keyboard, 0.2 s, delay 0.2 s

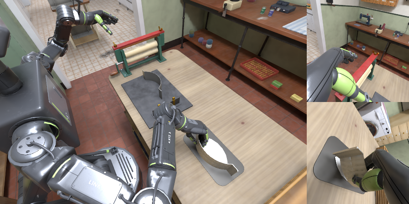R 130 618 297, 16 92 -35, 95 -5 30, 0, tips 15 42 124, 19 55 125, 5 52 125, -13 51 122, -28 52 109. L -245 342 843, 74 67 1, -13 16 -98, 96, tips 15 12 123, 21 -106 124, 4 -106 125, -13 -107 122, -28 -104 102. Base. Camera 691, -7 76 65, 100 9 0

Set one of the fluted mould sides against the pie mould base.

R> d1 f11 w2 k1 l1
